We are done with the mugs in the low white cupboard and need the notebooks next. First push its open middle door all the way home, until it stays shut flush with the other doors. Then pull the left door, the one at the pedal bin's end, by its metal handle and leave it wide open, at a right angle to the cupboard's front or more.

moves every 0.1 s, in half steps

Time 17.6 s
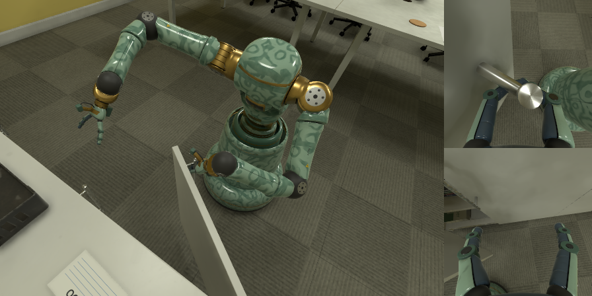C552 R411640366459575448421500562083t500451596i500549597e450590446 L495653349449576541562500578000t500506594i500502592e574647334

L607498530510528510500
L609498526511524512500e604508505
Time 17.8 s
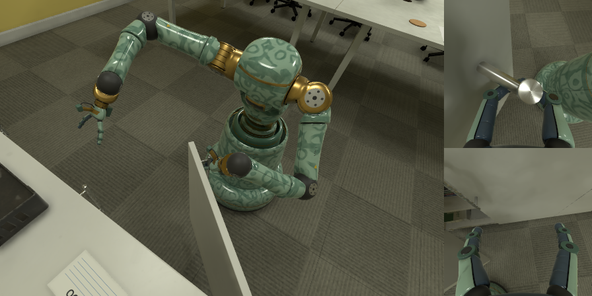C552 R411640366459575448421500562083t500451596i500549597e450590446 L506653353451572548570499572000t500506594i500502592e584649334

L611498522512520513500
L612498516512514513500
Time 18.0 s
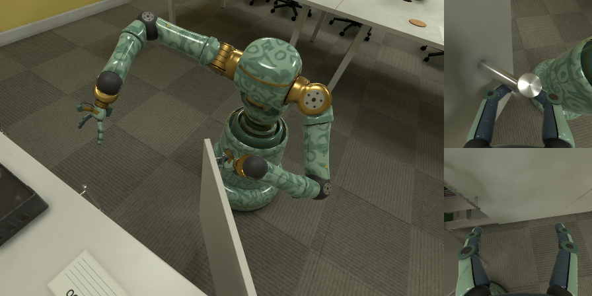C552 R411640366459575448421500562083t500451596i500549597e450590446 L517653356451568555575500566000t500506594i500502592e596650335

L613498511512508513500
R503498500 L614498505511502512500
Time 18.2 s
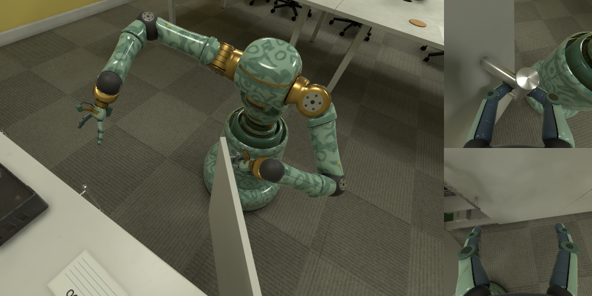C552 R411640366459575448421500562083t500451596i500549597e450590446 L529653357450563559577501564000t500506594i500502592e610648339

L606498501509496508500i500531455
L590498497506492505500
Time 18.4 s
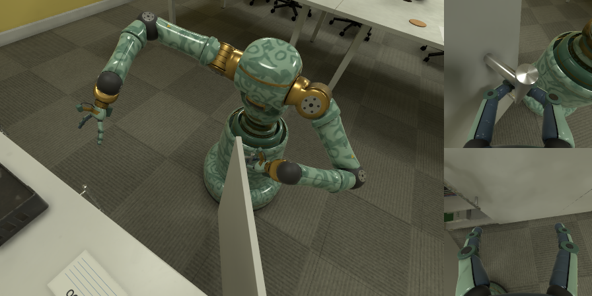C552 R411640366459575448421500562083t500451596i500549597e450590446 L540653357447559561576501565000t500506594i500502592e624641343

L579498496505490504500e593398531
L568498494503490500500t500470471i500530459e575390524
